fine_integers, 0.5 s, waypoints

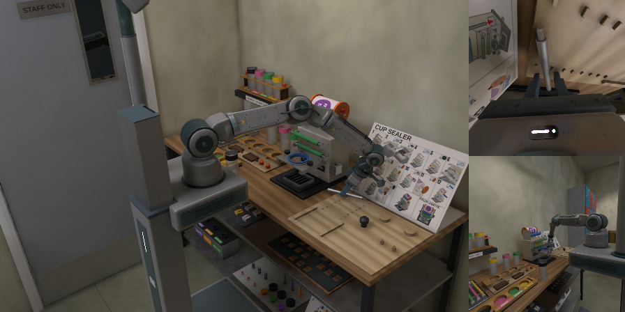R 605 -196 785, -19 46 -87, -93 -37 1, 28. Base. Camera -618 -1255 1785, 49 75 -46, 82 -57 -7
60483,-19625,78522,-23030,15684,6243,2800,0,0,0

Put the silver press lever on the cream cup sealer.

60489,-19628,78833,-23034,15682,6228,0,4,0,3
